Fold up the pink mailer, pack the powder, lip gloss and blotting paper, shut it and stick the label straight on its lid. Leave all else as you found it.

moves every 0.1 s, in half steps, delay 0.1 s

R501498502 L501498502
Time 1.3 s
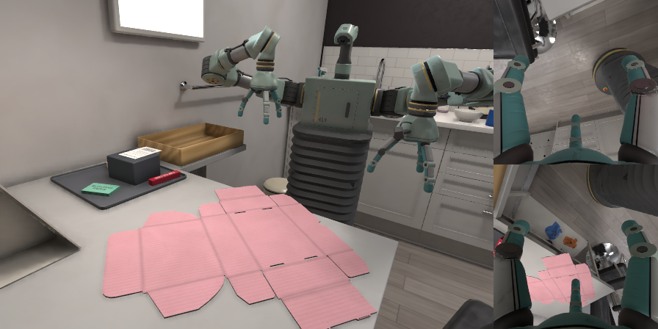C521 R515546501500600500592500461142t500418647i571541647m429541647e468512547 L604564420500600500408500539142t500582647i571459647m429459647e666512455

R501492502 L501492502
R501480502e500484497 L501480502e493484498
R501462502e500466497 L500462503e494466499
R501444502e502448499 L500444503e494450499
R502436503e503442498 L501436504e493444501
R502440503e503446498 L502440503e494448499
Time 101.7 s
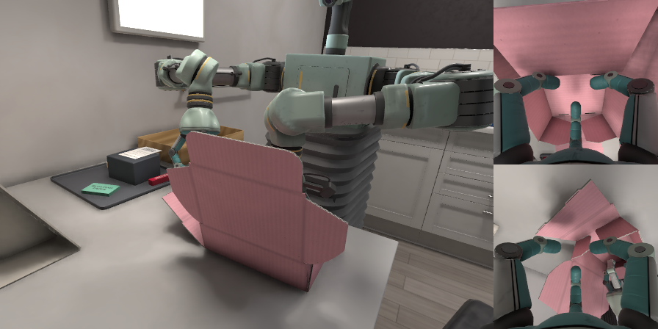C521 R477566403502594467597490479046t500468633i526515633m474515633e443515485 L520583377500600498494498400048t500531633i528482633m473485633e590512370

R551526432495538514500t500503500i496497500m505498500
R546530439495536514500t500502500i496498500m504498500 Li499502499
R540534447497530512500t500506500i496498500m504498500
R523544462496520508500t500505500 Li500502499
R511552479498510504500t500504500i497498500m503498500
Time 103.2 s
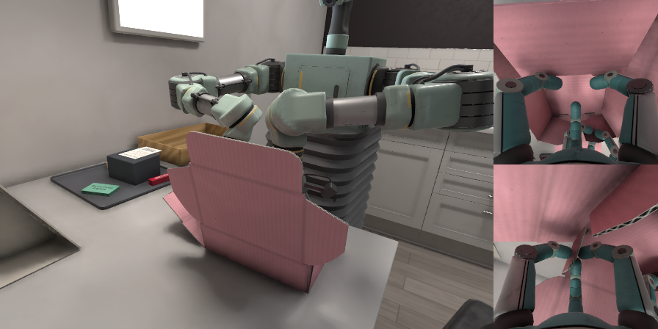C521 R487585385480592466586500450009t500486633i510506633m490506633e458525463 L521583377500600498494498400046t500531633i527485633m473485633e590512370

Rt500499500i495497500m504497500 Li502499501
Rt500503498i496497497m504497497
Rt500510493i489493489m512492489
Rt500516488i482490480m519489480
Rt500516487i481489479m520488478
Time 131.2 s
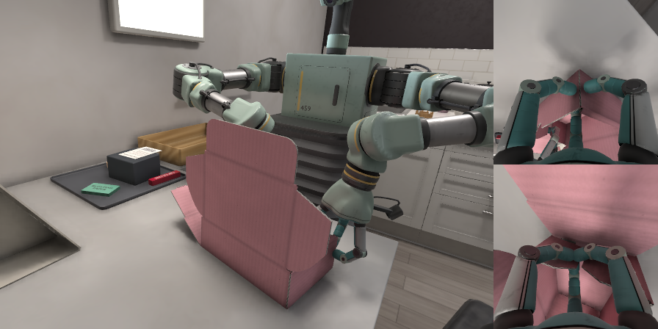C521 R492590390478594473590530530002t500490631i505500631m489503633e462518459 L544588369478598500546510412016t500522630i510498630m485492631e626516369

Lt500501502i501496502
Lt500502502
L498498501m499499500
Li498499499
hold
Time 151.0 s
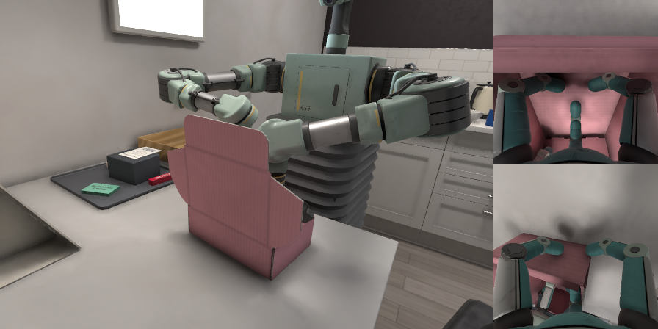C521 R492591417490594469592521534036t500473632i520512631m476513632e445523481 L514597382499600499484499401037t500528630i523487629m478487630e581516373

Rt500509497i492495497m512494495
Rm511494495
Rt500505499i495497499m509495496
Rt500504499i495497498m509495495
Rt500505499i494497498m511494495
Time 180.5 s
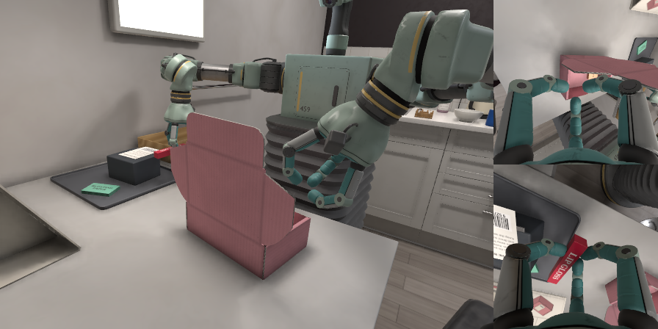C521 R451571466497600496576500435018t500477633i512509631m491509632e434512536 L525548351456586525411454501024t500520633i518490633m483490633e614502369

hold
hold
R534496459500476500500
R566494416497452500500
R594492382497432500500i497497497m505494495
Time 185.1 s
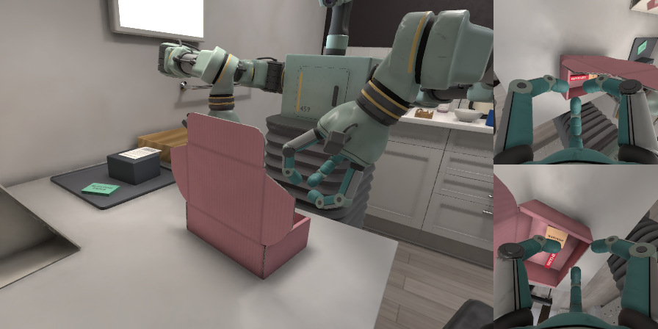C521 R487566417507600496569498572052t500467634i529517635m471517635e448504477 L525548351456586525411454501024t500520633i518490633m483490633e614502369

R362492554502496503500t500496504i503501503m497502503
R355498538502496503500t500499502i502501503m498501503
R351502529501496504500t500496505i503501504m497501504
R350502525502496506500t500498503m498501503
R350502522t500496504i503502504m497502504
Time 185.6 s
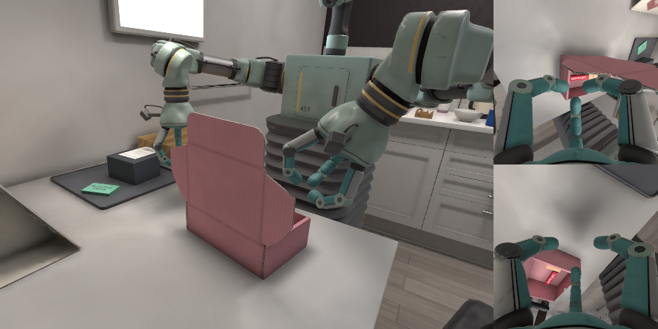C521 R457565427505600497567498574062t500462641i534519641m466519641e439502496 L525548351456586525411454501024t500520633i518490633m483490633e614502369

R352502521502496506500
R352502521t500497504i503502504m497502504
R352504521501496504500t500497503
R354512524501496504500t500495502i503502502m497502502
R358524529501496504500i503502501m497501501
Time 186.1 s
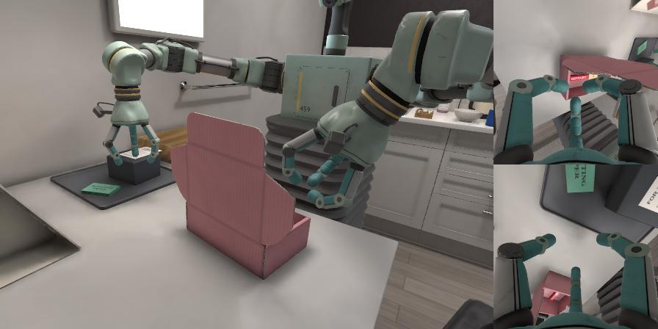C521 R425566432503600499565499576072t500457646i539522646m462522646e437502502 L525548351456586525411454501024t500520633i518490633m483490633e614502369

R370550532501496507500t500496500i503502500m497502500
R388568536501496507500
R428558528
R465532517
hold
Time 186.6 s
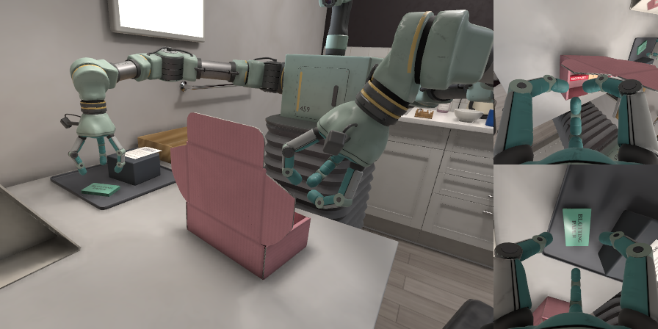C521 R401577438500600500564500577080t500452646i542524646m458524646e437508499 L525548351456586525411454501024t500520633i518490633m483490633e614502369

hold
hold
hold
R507526502500498500500t500502500i497498500m503498500
R510554503t500506500i492495499m508495499
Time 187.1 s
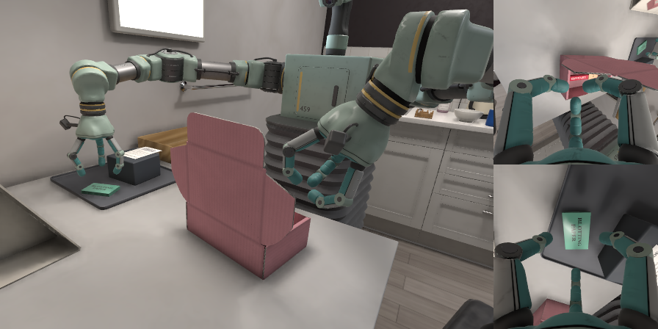C521 R401578438500600499563501577080t500452646i542524646m458524646e437509499 L525548351456586525411454501024t500520633i518490633m483490633e615502369

R510572503t500502500i497498500m503498500
R507568502500498500500t500499500i501501500m499501500
R504554502t500498501
R502538503t500505496i496498495m504498495
R502520503t500505496i495497494m505497494
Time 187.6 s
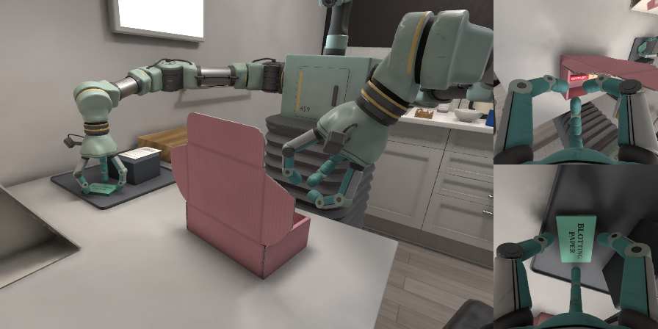C521 R402591438500600500562500578075t500454646i539523646m461523646e437516499 L525548351456586525411454501024t500520633i518490633m483490633e614502369

R502512503t500506495i495497494m505497494
R503506500t500505494i496497494m504497494
R503506500t500503499i499499500m501499500
R503504500t500504500i495497500m505497500
R502504503t500507500i491494500m509495500
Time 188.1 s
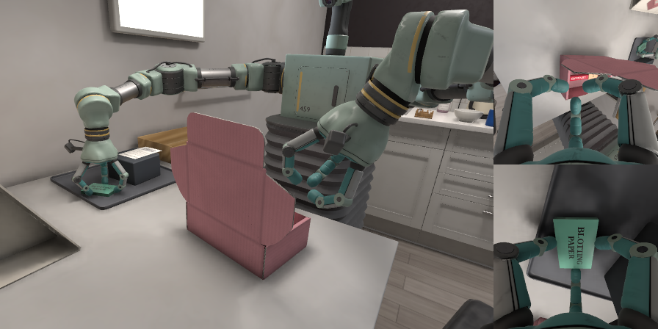C521 R402594438500600500562500578063t500460640i534520639m467519639e437519498 L525548351456586525411454501024t500520633i518490633m483490633e614502369

R502506503t500509498i487492497m511494497
R502508503t500509498m510494497
Ri489493497
R504506505m509495498
R504492505
R504470505
R502432503
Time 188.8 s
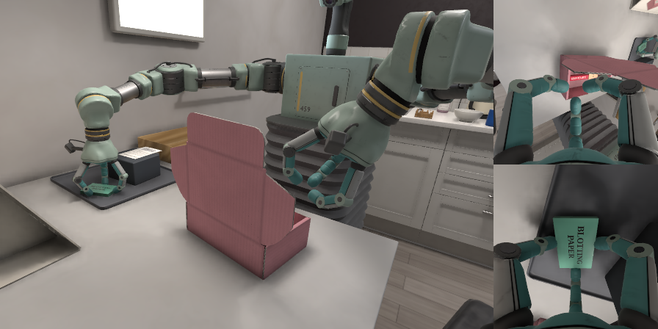C521 R402594438499600499562501578059t500461641i532520640m469518640e437519498 L525548351456586525411454501024t500520633i518490633m483490633e614502369

R502396503
R502374503
R504376505i490492497
R504410502
hold
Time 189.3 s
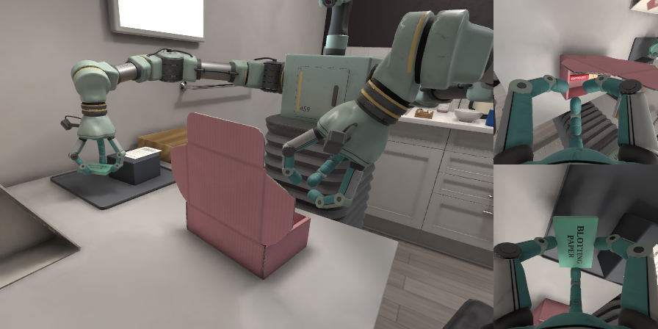C521 R402575438500600499562501578059t500461641i532519640m469518640e437508500 L525548351456586525411454501024t500520633i518490633m483490633e615502369

R501484502
hold
hold
hold
hold
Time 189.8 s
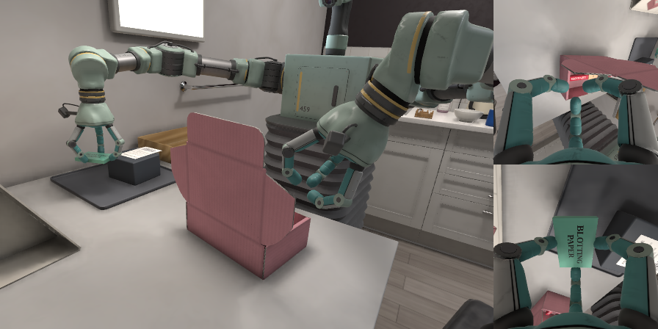C521 R402569438500600500562500578059t500461641i533519640m469518640e437504500 L525548351456586525411454501024t500520633i518490633m483490633e614502369

hold
R504498502
Ri490491496m509496497
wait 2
R554496494500508500500
R603494483500516500500
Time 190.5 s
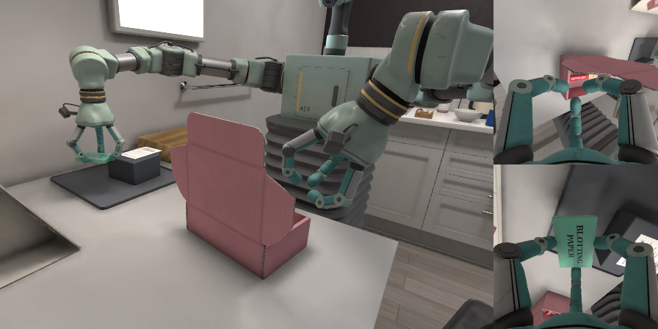C521 R402569438500600500562500578059t500461642i533518640m470518640e437504500 L525548351456586525411454501024t500520633i518490633m483490633e614502369

R646492476500522500500
R656492473500522500500
R659494473500524500500
R658494472500524500500
R656494473499524498500
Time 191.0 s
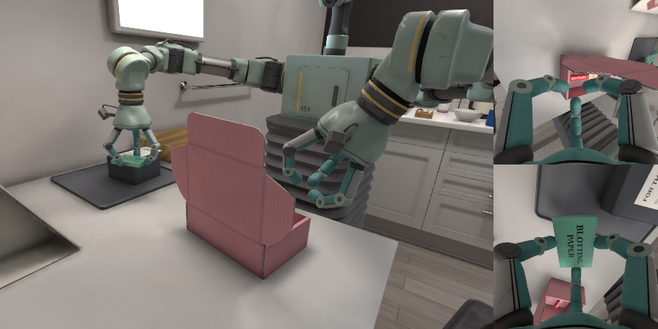C521 R431569432499600500574501568059t500461642i533518640m470518640e437503504 L525548351456586525411454501024t500520633i518490633m483490633e614502369

R655494471500524497500
R655494471500524497500
R654494467502524499500
R649496458500524500500
R644498444500524500500
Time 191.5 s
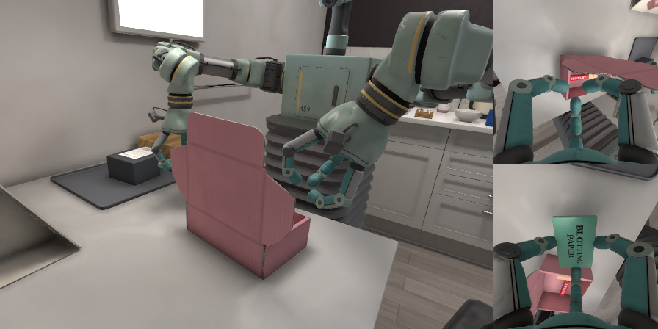C521 R464568425499600500584501554059t500461642i533518640m470518640e440503493 L525548351456586525411454501024t500520633i518490633m483490633e614502369

R634502425499524498500m507495498
R622504409499524498500
R611508394499524498500
R598516391500524500500
R573542411500518500500
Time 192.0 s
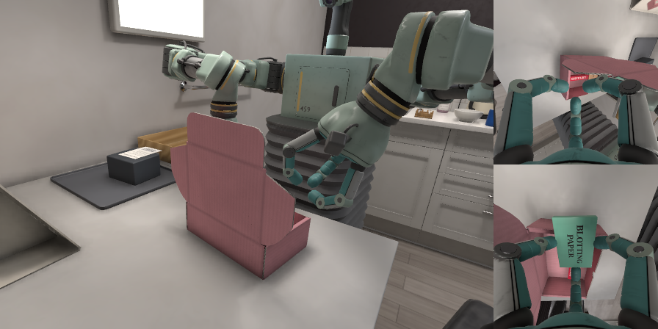C521 R491569407499600500592500538059t500461642i533518640m469518640e453505469 L525548351456586525411454501024t500520633i518490633m483490633e614502369

R544568439497512500500
R517588469
R501586489497502500500
R496568498
R498548501t500508498i492494497m505497498
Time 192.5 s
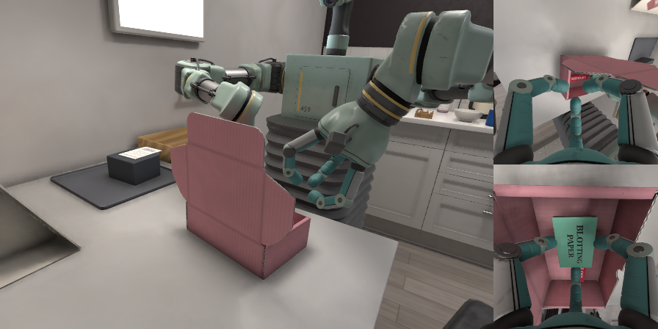C521 R498584395500600500595500532059t500461642i533518640m469518640e464515457 L525548351456586525411454501024t500520633i518490633m483490633e614502369

R501524502t500503499i497498499m502499499
Rt500499501i501500501m499500501
Rt500498503i502501503m498501503
Rt500497504i503501505m497501505
Rt500496505i503501505m497502506
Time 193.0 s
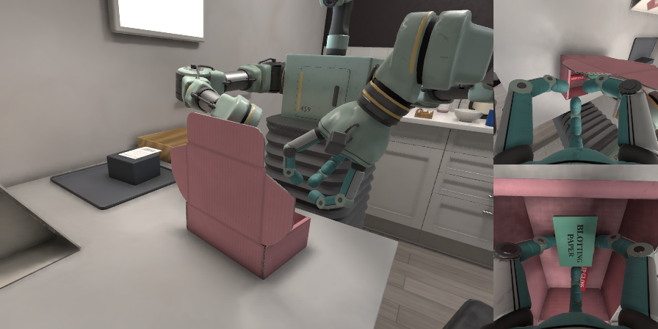C521 R498589395499600500595501532064t500458644i535520643m467519642e464520457 L525548351456586525411454501024t500520633i518490633m483490633e614502369

Rt500496503i504502503m495503504
Rt500498501
Rm497502500
R500496503t500500499i501501500
R500494503
R500492503
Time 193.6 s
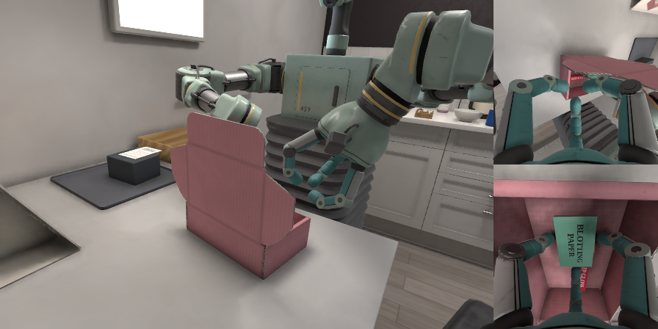C521 R498589395499600500595501532075t500454647i540522647m461523647e464520457 L525548351456586525411454501024t500520633i518490633m483490633e614502369

R500484503m499500500
R501450504
R502412506t500501500i499500500m501499500
R506388505498504501500t500504499i494497499m506497499
R510386503494510502500t500503498i497499498m503499498
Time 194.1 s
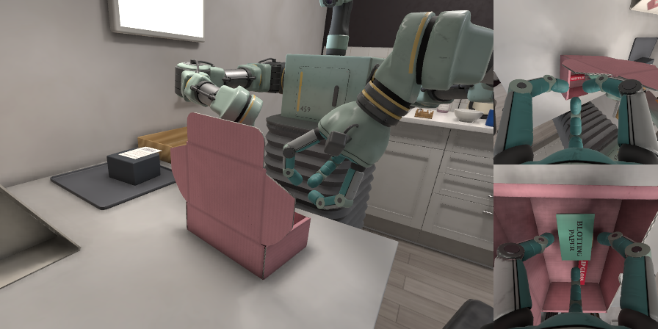C521 R498583395499600500595501532075t500454646i540523646m461523646e464515457 L525548351456586525411454501024t500520633i518490633m483490633e614502369

R510394497491516505500t500504500i496498500m504498500
R511402494489518506500t500506499i493496499m507496498
R511406491489520506500t500502499i499500499m500500499
R513408490489520506500t500502499i498499499m502499499
R514406492488520504500t500499497i502501497m498501497
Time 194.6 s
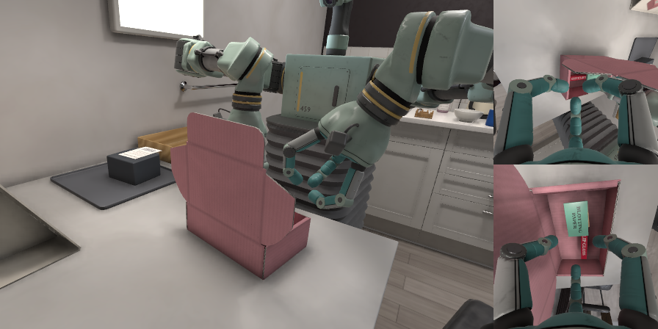C521 R500560394496600494597505522059t500461645i532519645m468519644e465501457 L525548351456586525411454501024t500520633i518490633m483490633e614502369

R514406492488520504500t500502494i499499494m501499494
R511406491488522504500
R510408490488522507500t500504494i498499494m502499494
R505414486488522507500i497498494m503498494
R499420483488520507500t500505496i496498495m504498495
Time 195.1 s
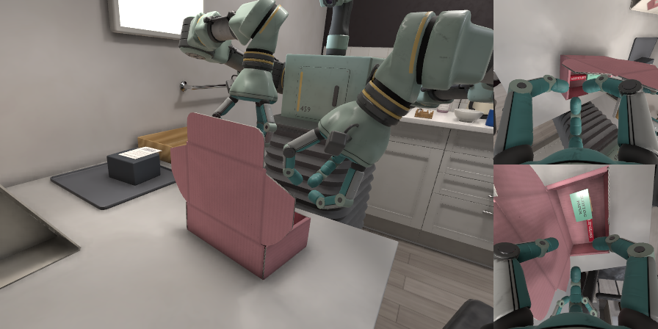C521 R502541391491599487599510506056t500464638i531518638m469518638e469488458 L525548351456586525411454501024t500520633i518490633m483490633e614502369

R488430474488520504500t500506496i496498496m504498497
R476440466486520505500i496498498m504498498
R463452455488520507500t500506498i496498499m504498499
R455460449488520507500t500503500i496497500m504497500
R451468447489520506500t500505500i496497500m504498500
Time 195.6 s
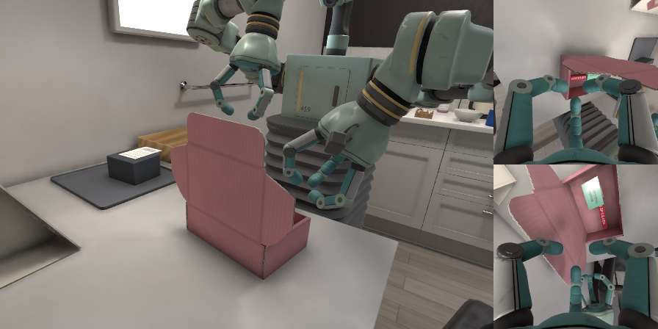C521 R499527384484597480598514490042t500472632i525515632m475515632e474480457 L525548351456586525411454501024t500520633i518490633m483490633e614502369

R454474450489518506500i496498500m504498500
R463482463491512505500t500502499i499499499m501499499
R476488478494508502500t500503499i496498498m504498498
R487492493t500499500i499499500m501499500
R494496499498502501500t500501500i496498499m504498499
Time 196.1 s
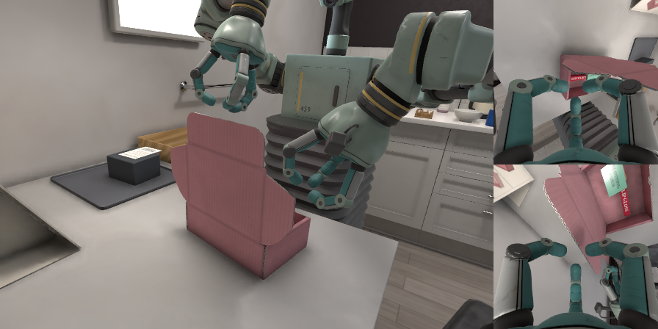C521 R490522374478595476596517477031t500477632i521512632m479512632e480478454 L525548351456586525411454501024t500520633i518490633m483490633e614502369

Rt500499501i500500501m500500501
Rt500503499i497498499m503498499
Rt500500501i501501501m499501501
hold
Rm498501501
hold
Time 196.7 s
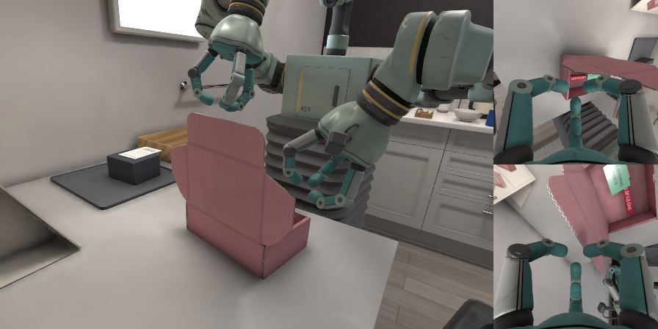C521 R489522373477594476596517476028t500477633i519511632m481511632e480478454 L525548351456586525411454501024t500520633i518490633m483490633e614502369

R498498507
hold
hold
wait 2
R501508504t500502499i499499500m501499500 L492480499
R501518504t500505498i495497498m505497498 L482464493500502500500
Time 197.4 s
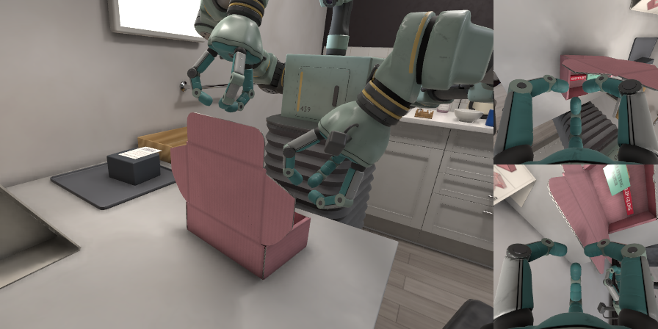C521 R489522374477594476596517476029t500477633i519511632m480511632e480478454 L525548351456586525411454501024t500520633i518490633m483490633e614502369

R501528504t500501499i499500500m501500500 L468464492500510500500
R501530504t500504499i495497498m505497498 L455478494500518500500
R501532504t500502501i499499501m502499501 L451496508500520500500
R502530506t500503501i497498501m503498501 L453506518500514500500
R502524506t500503501i497498502m503498502 L469506519
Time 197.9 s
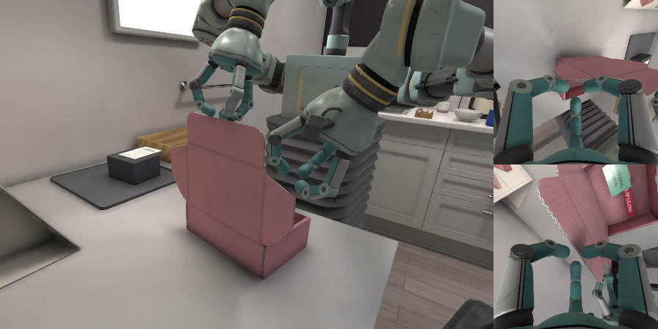C521 R490527374477594476596517476020t500482632i515509631m485509631e478482454 L519543350458586529412454508024t500520633i518490633m483490633e604499369

R502512506t500504501i496498501m504498501 L485502514
Rt500504500i496498500m504498500
Rt500505500i495497500m505497500
R501498504t500505500i495497500m505497500
Rt500505500i500500499m505497500
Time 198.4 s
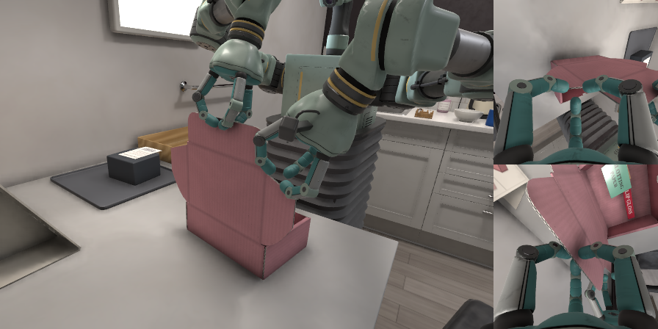C521 R490531374477594476596517476009t500487633i511506633m489506633e477483454 L515544352459586530412454511024t500520633i518490633m483490633e600500370

R501500504t500506499i500500499m506497499
R502502506498500501500t500507499
R511502517489500509500t500504497i494496497m505498496
R522502528479500519500t500507493i488493492m511495490
R529504538471500525500t500511490i483490487m516492485
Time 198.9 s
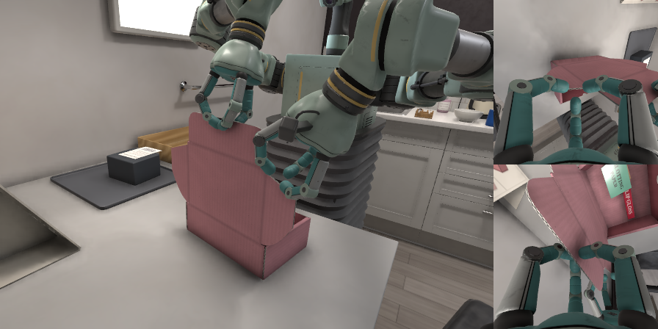C521 R490531375476594475595518476003t500492634i511507633m493503634e476483454 L515545352459586530412454511024t500520633i518490633m483490633e600500370

R531504540468500527500t500512490i483490487m516492485
R529506538465500530500t500511491
R530508535463500531500
R528514534468500527500
R527518532476500521500e514484495
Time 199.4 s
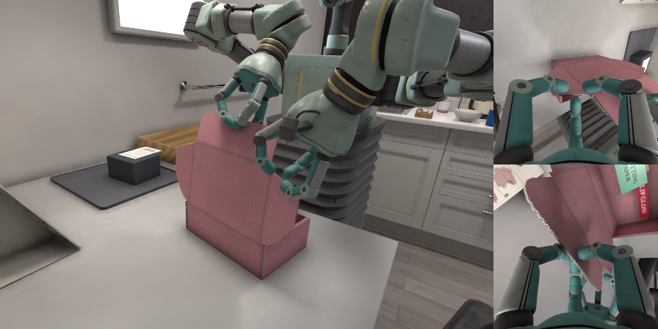C521 R496532381458579455590531470002t500492633i511506632m494502632e472481458 L515544352459586530412454511024t500520633i518490633m483490633e600500370

R524522532e515488493
R523526530
R522534528
R520538525
R514544522
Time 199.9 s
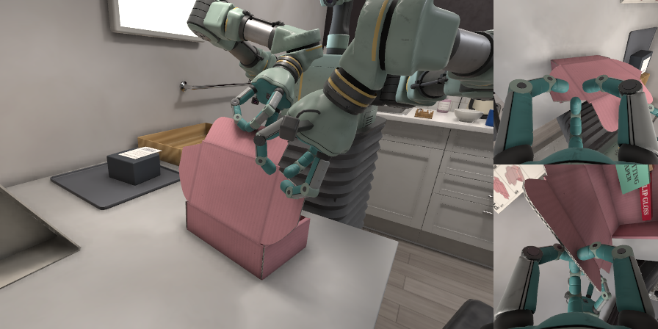C521 R502535387451569447587536467001t500493632i510505631m494502631e475478458 L515544352459586530412454511024t500520633i518490633m483490633e600500370

R511550517
R507554512
R503552508m514493489
R492528496t500507495i485492489m510496492
R485498487t500500499i492496494m501501499
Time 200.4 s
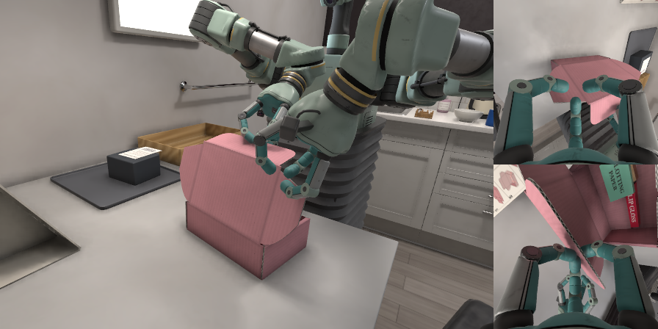C521 R505543391451569446587536467003t500492631i513507635m495502631e476481455 L515544352459586530412454511024t500520633i518490633m483490633e600500370

R477476480t500495502i497498496m495504502
R474464477t500493503i498500497m493505503
R472460476t500492503i499501497m493505503
R474458477t500492503i500501497m494505502
R481456482502500499500t500492502i503502499m494505501
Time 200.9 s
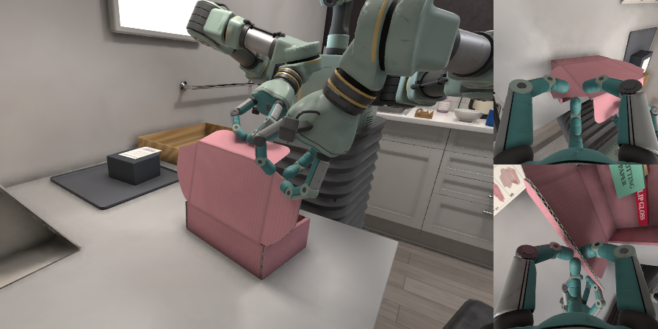C521 R501540387451569447587536467011t500486632i513507633m489505632e474481457 L515545352459586530412454511024t500520633i518490633m483490633e600500370

R490454490505500496500t500496500i504502500m494505500
R497452500508500494500i504502501
R499452508509494493500m499501500
R484462525510470500500
R465474540510444510500m501499500
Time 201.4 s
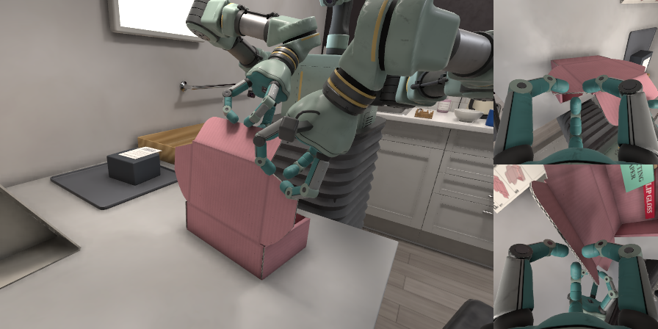C521 R499531384453573450588535469025t500480633i517510632m482511633e474477459 L515544352459586530412454511024t500520633i518490633m483490633e600500370

R449486552509422515500
R443488554509414518500
R442492552510412520500
R443494547510412520500e410538612
R442500540510410520500
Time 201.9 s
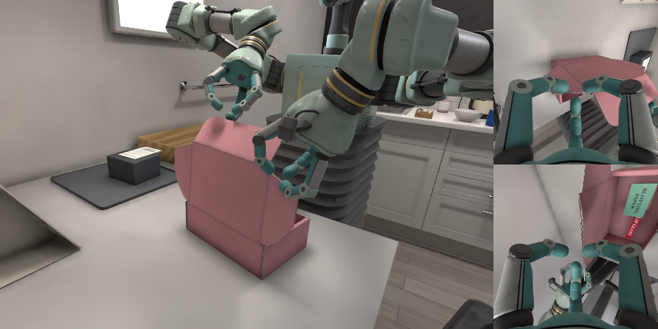C521 R490527393476574437588544518024t500480633i517510633m482510633e454480479 L515544352459586530412454511024t500520633i518490633m483490633e600500370

R439506532510412520500
R437512523509414518500
R437516516509416518500e469534554
R437520510509418518500e480528533
R439522506509418518500
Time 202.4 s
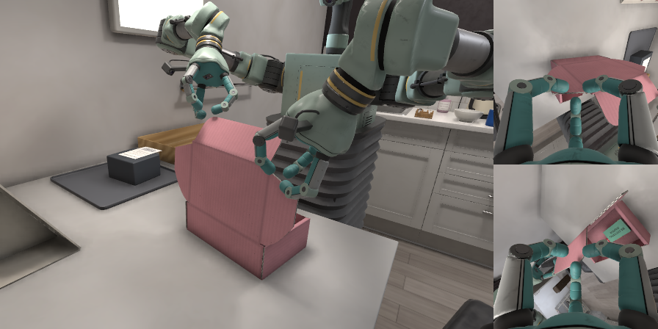C521 R478529399507578438552551569024t500480633i517510633m483510633e441488498 L515544352459586530412454511024t500520633i518490633m483490633e600500369

R442522507509418518500
R444524506509418518500
R456534499508424517500
R475554484505442514500
R493560478503460508500
